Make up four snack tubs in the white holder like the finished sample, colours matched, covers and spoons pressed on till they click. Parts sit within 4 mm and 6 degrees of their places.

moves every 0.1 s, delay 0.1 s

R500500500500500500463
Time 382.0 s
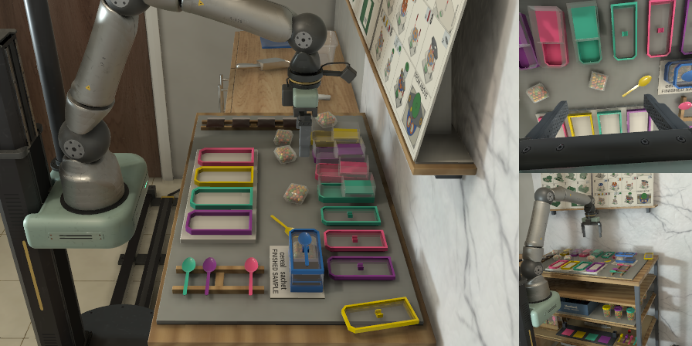C532 R523657529500600500500500400110e436583550

R507504502
R517511505
R528518508
R534522511
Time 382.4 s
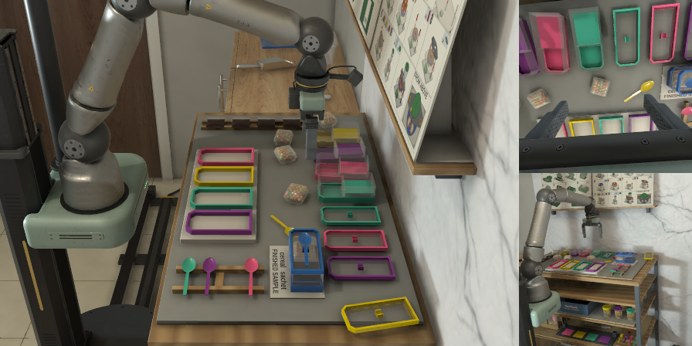C532 R528660531500600500499500400110e440585550

R535523511500500498500
R534521510500500494500
R531523509500500490500
R529528508500500488500
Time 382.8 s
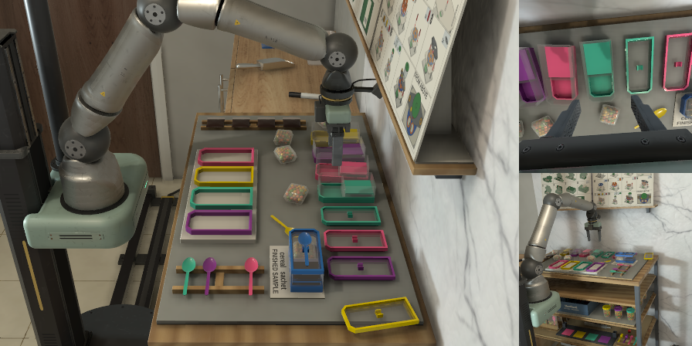C532 R543670536505600500500500400073e452592550

R520528505500500492500
R509525502500500499500
R502517501500500503500
R500508500
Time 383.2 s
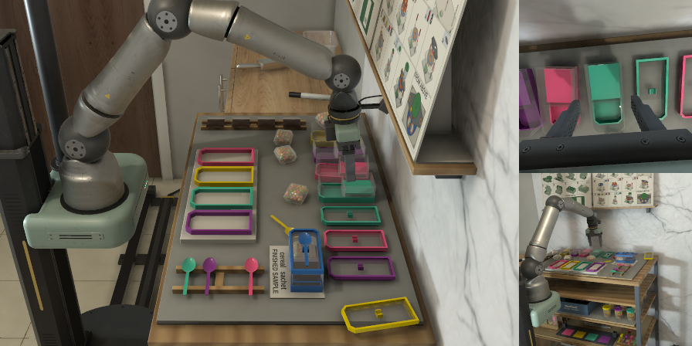C532 R550682538512599500500500400073e457595550

R500501500
hold
hold
R499504500500500503500
R498512500500500508500
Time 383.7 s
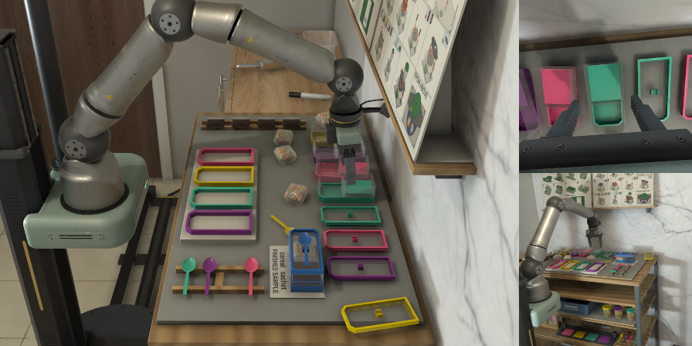C532 R550683538511599500500500400073e459597550

R498517500500500509500
R498517500500500506500
R499516500
R500516500
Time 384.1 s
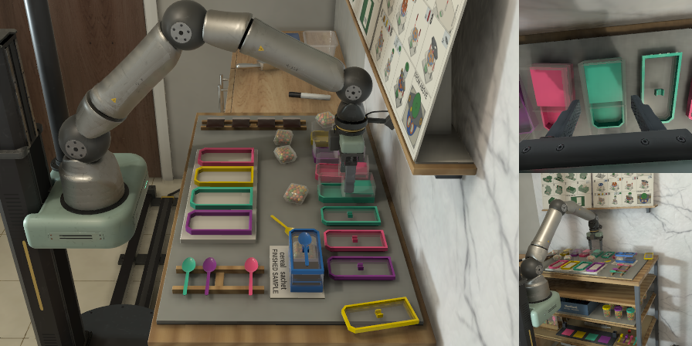C532 R549689538500600500500500400073e464601550

R500511500
hold
R500501500
R500500500500500500482
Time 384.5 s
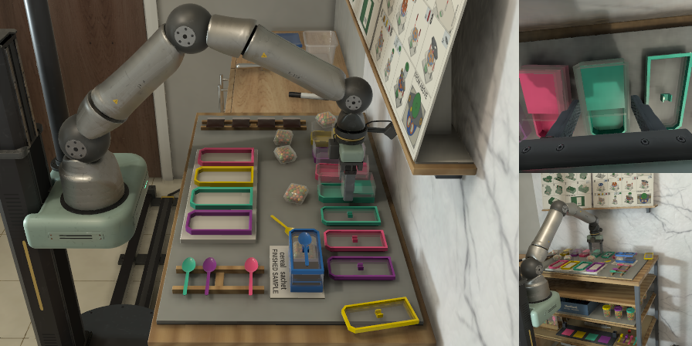C532 R549693538500600500500500400073e465603549

hold
hold
hold
hold
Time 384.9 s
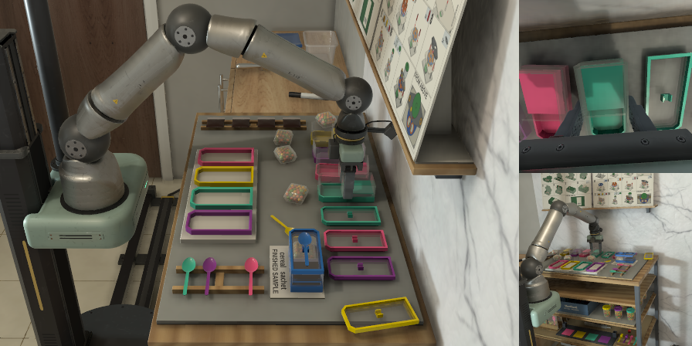C532 R549693538500600500500500400057e466603549

hold
R500486500500500499500
R500473500500500497500
R501469500500500491500
R502473500500500487500
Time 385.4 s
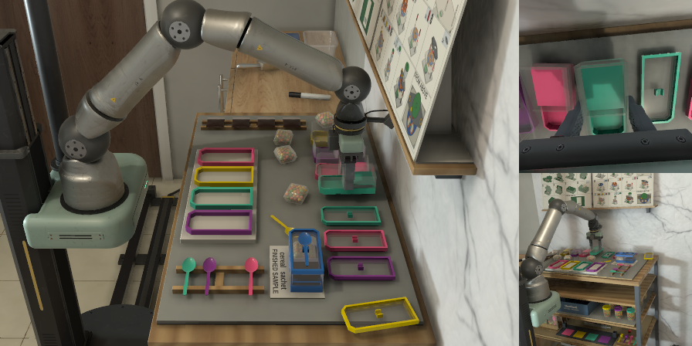C532 R550686538504600500500500400057e463601550

R492473499500500494500
R480475498500500505500
R469484496500500510500
R461493495500500510500
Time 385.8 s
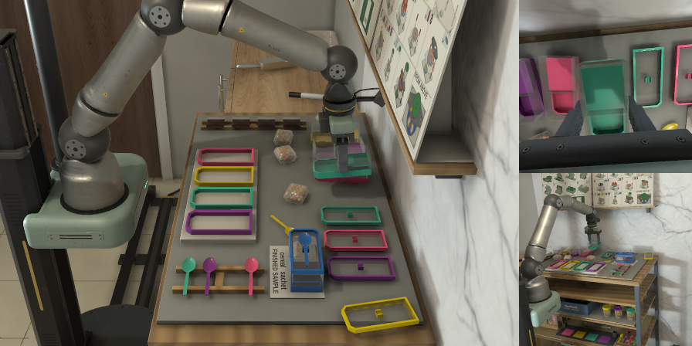C532 R544675537508600500500500400057e454593550

R454499494500500506500
R450500494
R448499494
R448500495
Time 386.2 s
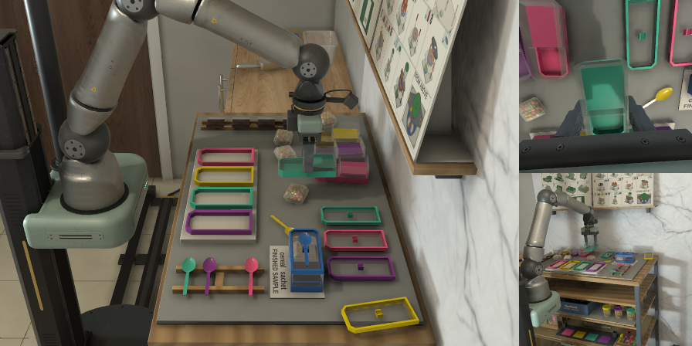C532 R523674534501600500499500400057e442586551

R448500494
R449500494
R449500494
R449501494
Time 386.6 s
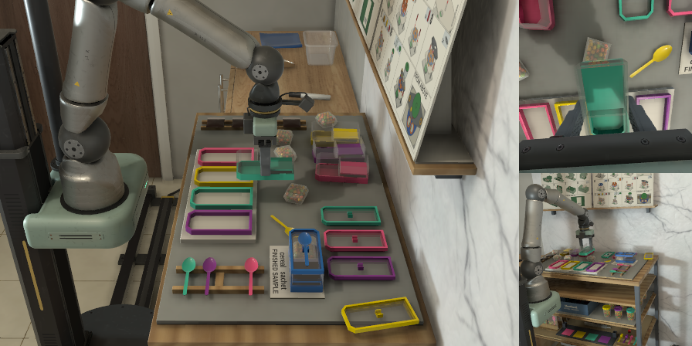C532 R501674532501600500500500400057e423579553

R451507495
R457516495
R473524496
R490527499
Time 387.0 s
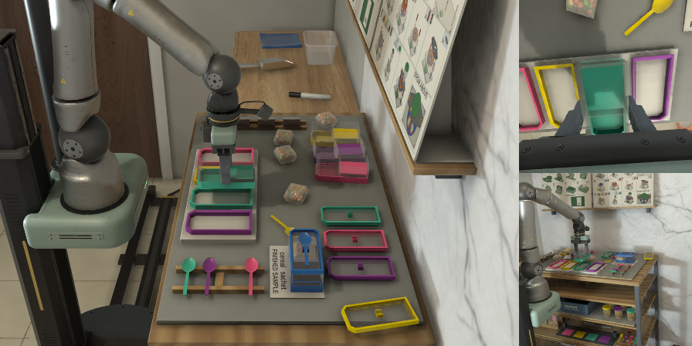C532 R482678529501600500500500400057e407576555

R499519500
hold
R500500500
hold
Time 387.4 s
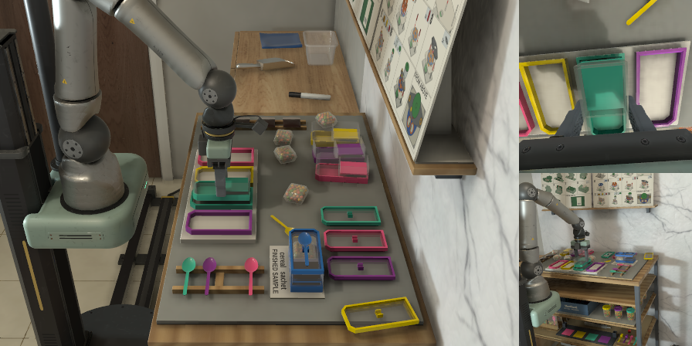C532 R480686529500600500500500400057e409576555

R500500501
R500505501
R499510502500499500500
R499511501
R499509501
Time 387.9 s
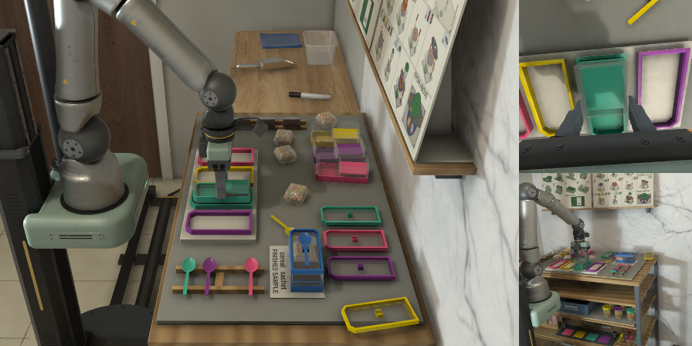C532 R480688529500600500500500400057e411576554

R500506500
R500502500500500500520
hold
hold
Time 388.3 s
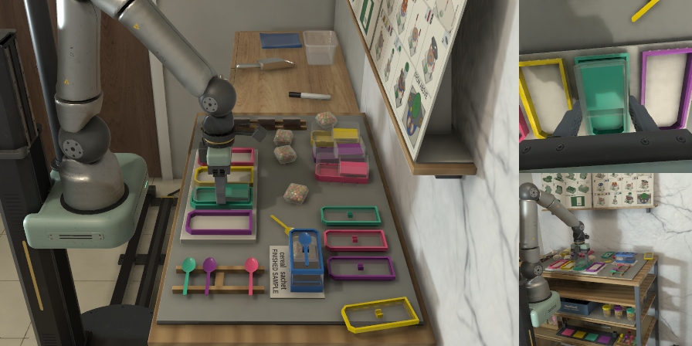C532 R479690529500600500500500400077e412576554

hold
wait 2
R500483500
R503466501
R513462506500501500500
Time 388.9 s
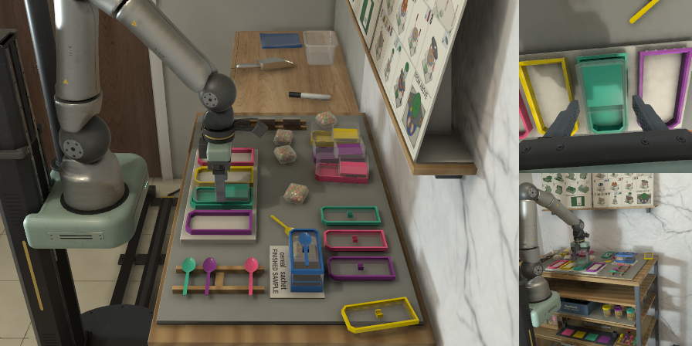C532 R480685529500600500500500400077e410576554

R527468511
R539481515500502501500
R546494518500502500496
R550501521500502500500
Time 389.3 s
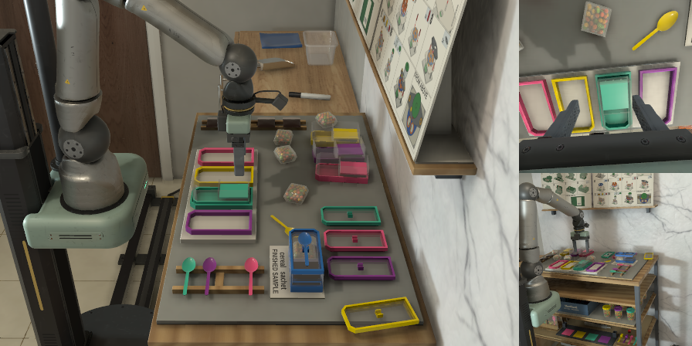C532 R493674535500600500498500400075e411576555

R549500521500502500500
R550500521500502499500
R550501520500502499500
R549501520500502500500
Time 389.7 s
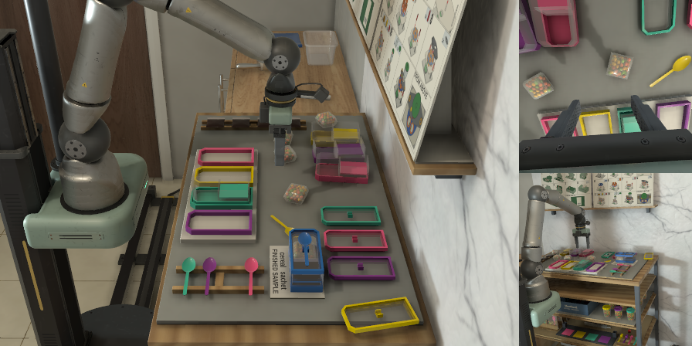C532 R514674544500600500495500400073e429580554

R550501521500503500500
R549500520500503499500
R547501519500502498500
R543504517500501492500
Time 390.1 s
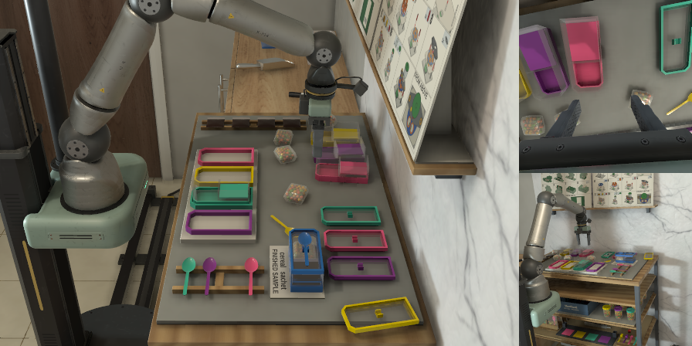C532 R536674554500600500491500400073e447588556

R538508514500501486500
R525516509500501490500
R513523504500501498500
R505517501
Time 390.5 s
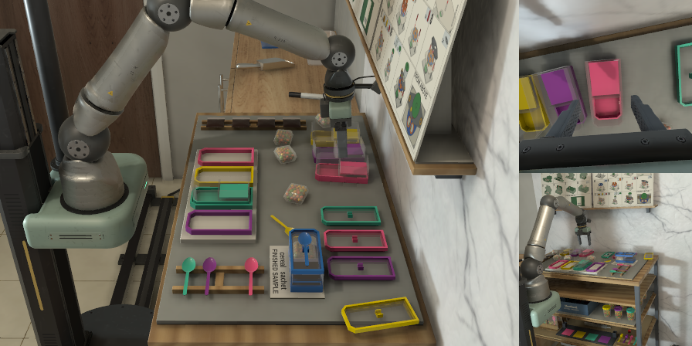C532 R550680559512599500489501401073e456594558

hold
hold
hold
R498507500500500505500
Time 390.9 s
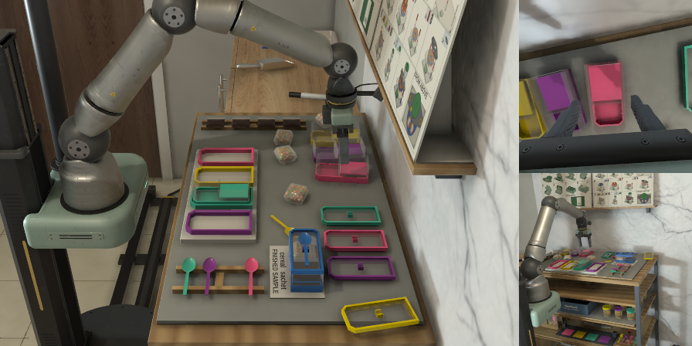C532 R550682559511599500489501401073e458596558

R497515500500500510500
R498519500501500509500
R499517500
R499515499500500501500
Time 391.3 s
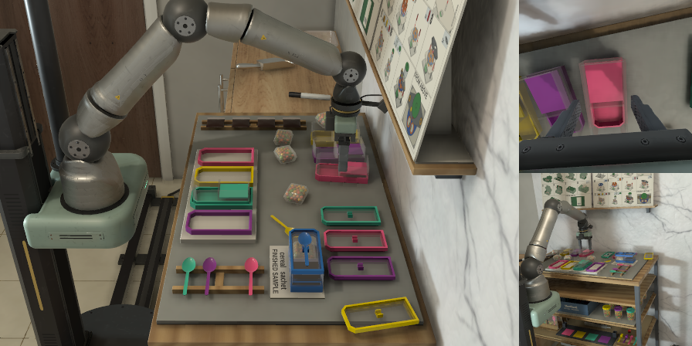C532 R550688559501600500489500401073e463600558

R500515500
R500509500
R500503500
hold
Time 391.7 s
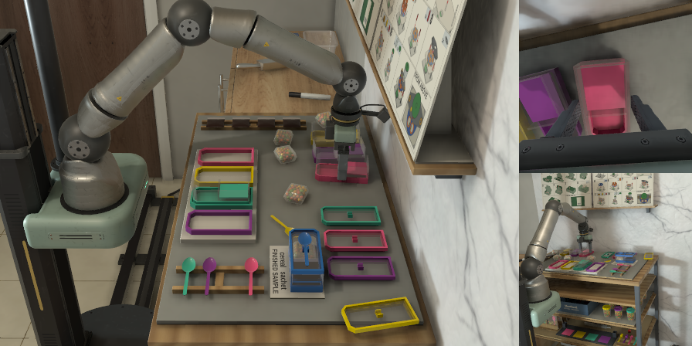C532 R549693559500600500489500401073e465602558

R500500500500500500482
hold
hold
hold
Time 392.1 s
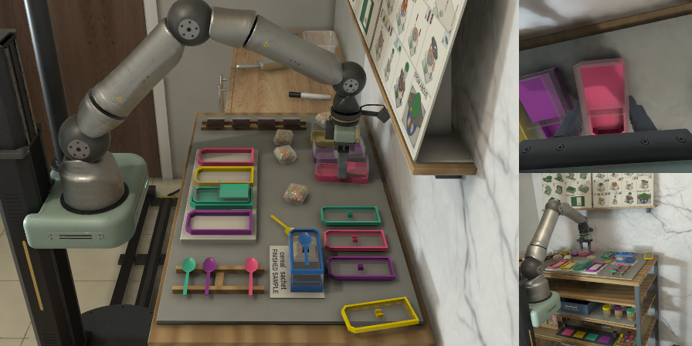C532 R549693559500600500489500401057e465602558

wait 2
R500486500500500499500
R501472500500500497500
R502469500500500491500
R502473500500500487500
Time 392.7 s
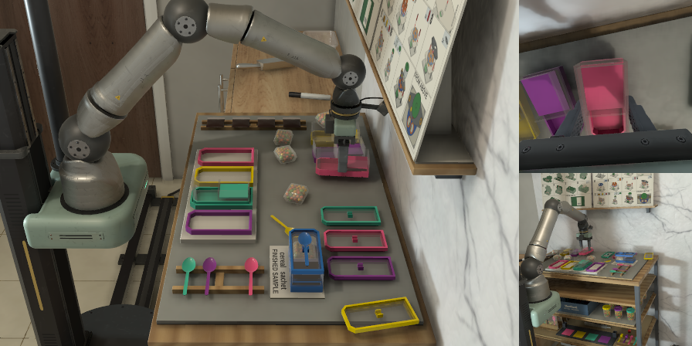C532 R549687559502600500489500401057e463599558

R491473502500499494500
R480474505500499505500
R469484507500499510500
R461494509500498510500
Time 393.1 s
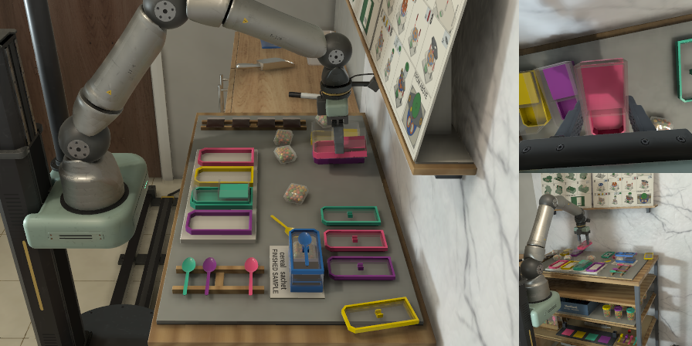C532 R546676560509600500490501401057e453592558

R454499511500498506500
R450500512500498502500
R447499512500498501500
R448500512500498501500
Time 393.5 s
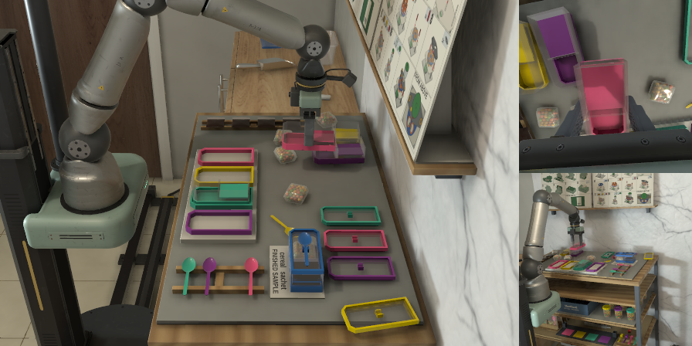C532 R526674564501600500493500400057e441585559

R449500512500498500500
R449499512500498500500
R449500512500498501500
R449501512500498501500
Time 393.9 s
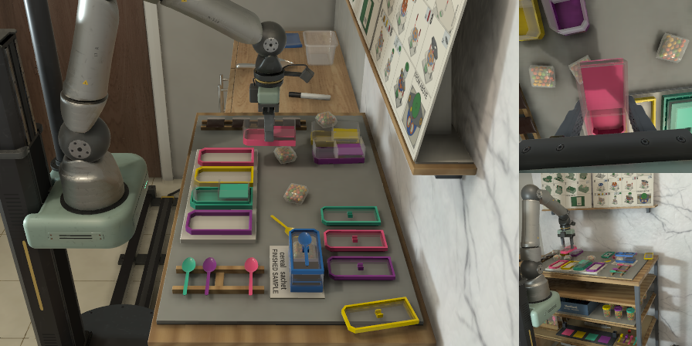C532 R503674569501600500496500400057e421578560

R451507511500498500500
R457516510500498500500
R473524506
R489528503
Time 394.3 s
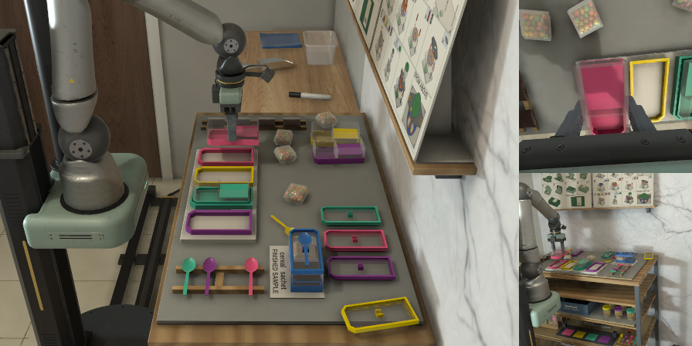C532 R482678574501600500499500400057e404575560

R498519501
hold
hold
R501500500
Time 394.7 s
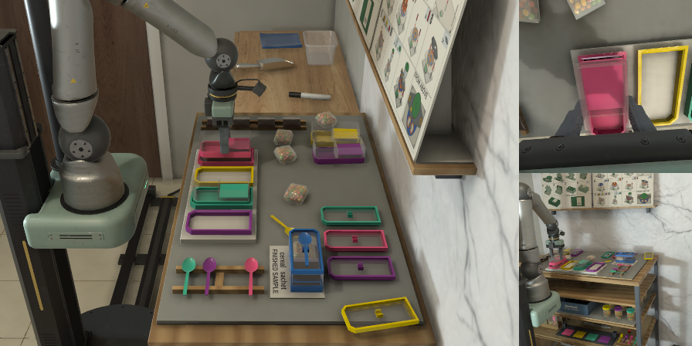C532 R479685575501600500499500400057e406575560

R501501500
R500505500
R500510500
R500512500
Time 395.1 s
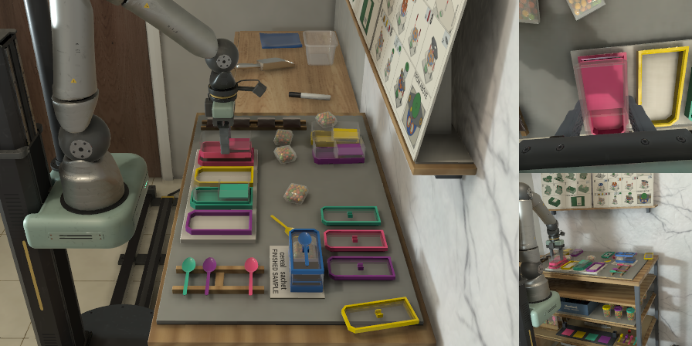C532 R479686575501600500499500400057e406576560

R501510500
R500505500
R500502500500500500520
hold
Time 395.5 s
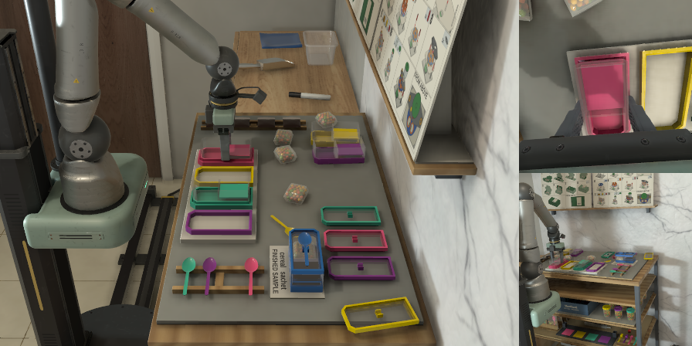C532 R480690575501600500499500400057e409576560

hold
hold
hold
hold
R500484500
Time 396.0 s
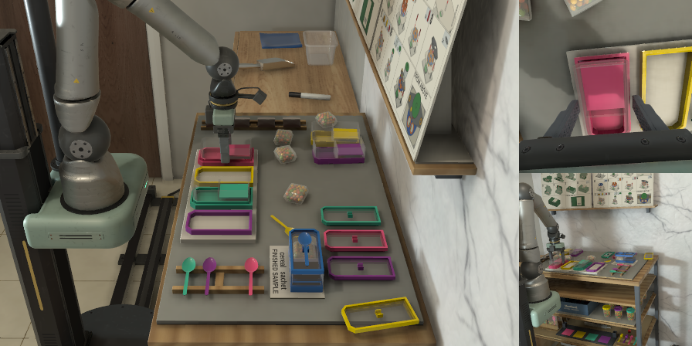C532 R480691575501600500499500400077e410576560

R502468500
R511462500500499500500
R524466501
R538479503
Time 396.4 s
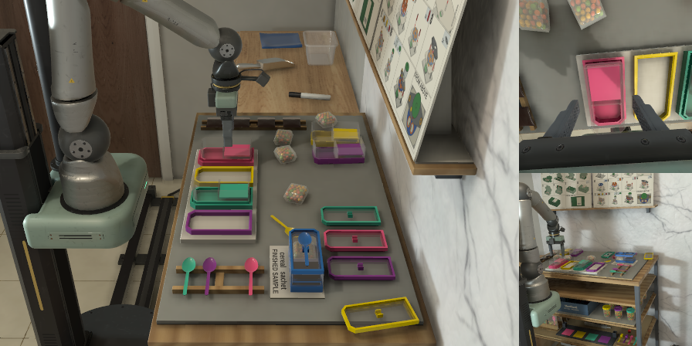C532 R483678575501600500500500400077e404575560

R547493504500499500496
R551501504
R551501504500499500500
R551500504
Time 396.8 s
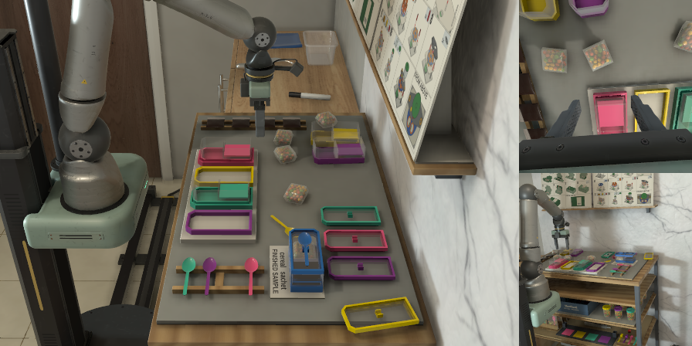C532 R503674577500600500501500400073e419578561

R552501504500499500500
R551500504
R551501503500499499500
R549500503
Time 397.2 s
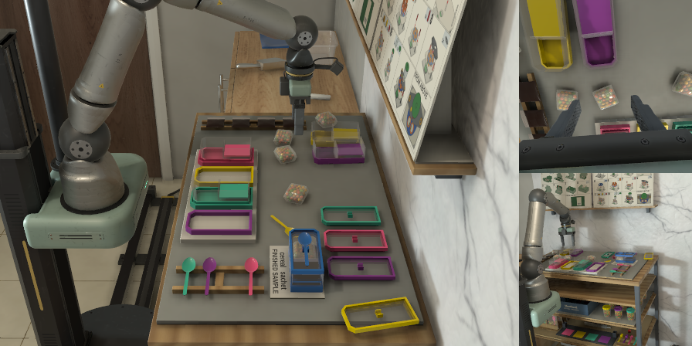C532 R526674579499600500502500400073e440585563

R547501504500499498500
R542505503500499492500
R536510502500499486500
R523516501
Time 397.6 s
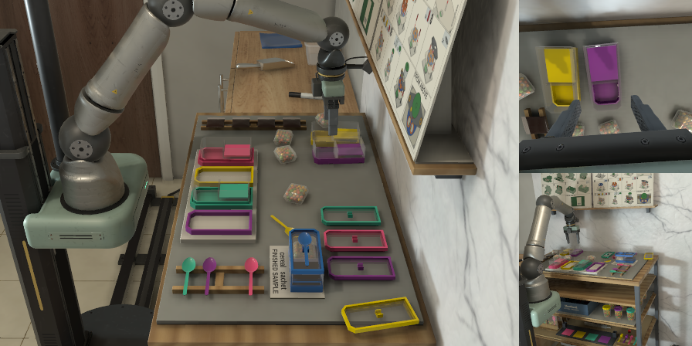C532 R546676580507600500504500400073e455594564

R512522501500500498500
R505516500
hold
hold
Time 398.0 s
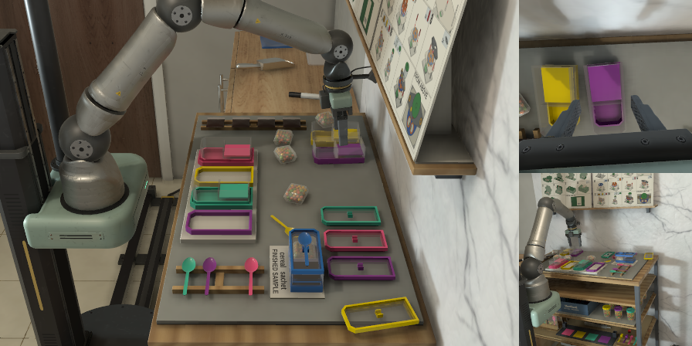C532 R551682581512599500504500400073e459597565

hold
R498508500500500506500
R497515500500499511500
R499519499500499509500
